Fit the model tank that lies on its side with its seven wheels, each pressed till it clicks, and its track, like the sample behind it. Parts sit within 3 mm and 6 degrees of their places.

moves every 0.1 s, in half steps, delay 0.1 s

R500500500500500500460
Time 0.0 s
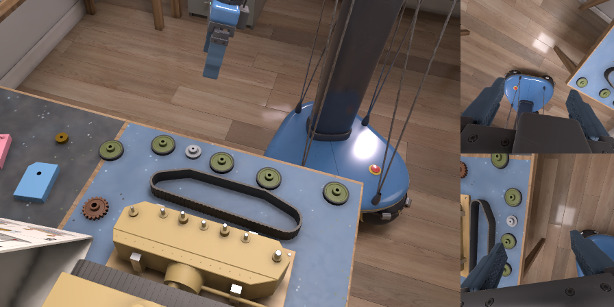C552 R494633410479595479497521598094e563596476 L618592334500600500400500496094e642559406

R500498500499504498460
R499494498496512495460
R496494495491524489500
R492500491487534484500
R493506488486542480463
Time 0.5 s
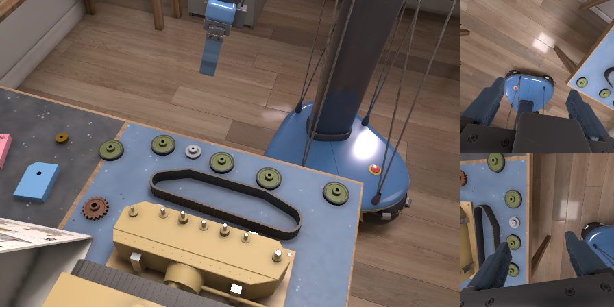C552 R494632409481595477511526596073e562596475 L618592334500600500400500496094e642559406

R493510488485546479500
R491510489485546479500
R492512491488546479500
R494512489488546479500
R493512488488546476500
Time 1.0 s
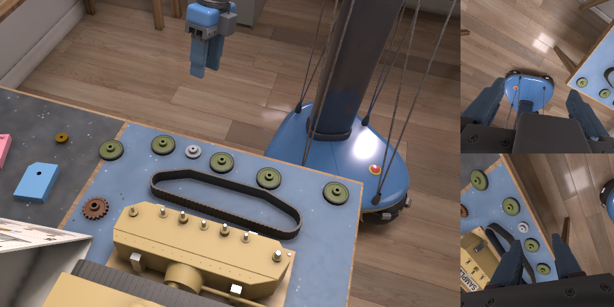C552 R491635406489595471556530577043e559596472 L618592334500600500400500496094e642559406

R491512489488546476500
R492512491490548475500
R494512489489548473500
R493510488490548475500
R491510489491546474500
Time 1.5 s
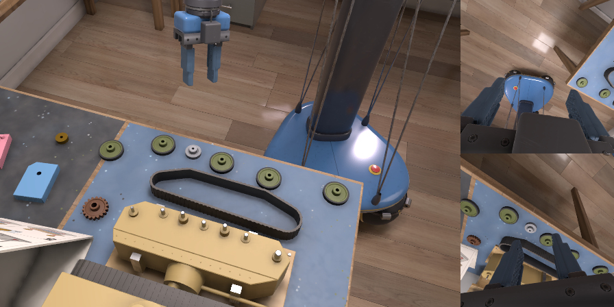C552 R489639403497593463590518540043e556596470 L618592334500600500400500496094e642559406

R494510489491546474500
R493510488493548472500
R491510489492548471500
R491512489493548469500
R493512488493546469500
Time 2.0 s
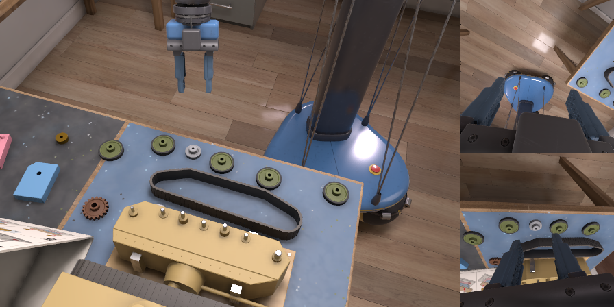C552 R487642399504590456600493495043e553596468 L618592334500600500400500496094e642559406

R491510489493546469500
R491510489496548470500
R493510488498546468500
R491508489495546468500
R490508490494548467500
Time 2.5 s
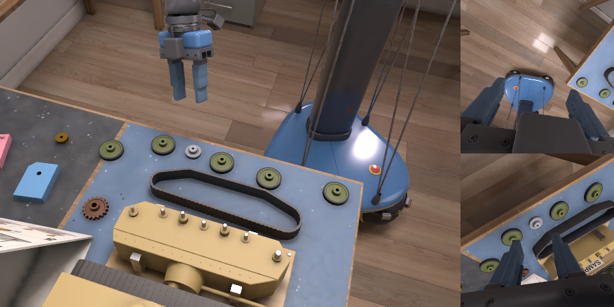C552 R485645396509586449581464454043e549596466 L618592334500600500400500496094e642559406

R491510489495546465500
R491510489498546466500
R488508489498546466500
R488508489497544464500
R488508489498544463500
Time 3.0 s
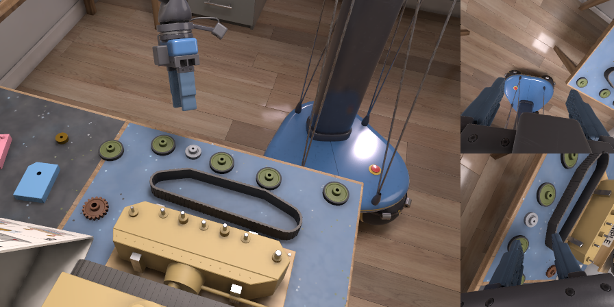C552 R482648393512580441537441428043e546595465 L618592334500600500400500496094e642559406

R490508490497546461500
R488508489497546461500
R487508490500544462500
R488508492499544460500
R487508490499544460500
